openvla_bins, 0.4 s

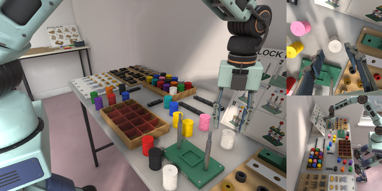R 256 82 526, 5 90 43, 91 13 -39, 56. Base. Camera 1184, -5 -90 -43

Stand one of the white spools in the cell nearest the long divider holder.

133 145 138 128 128 128 103 128 128 128
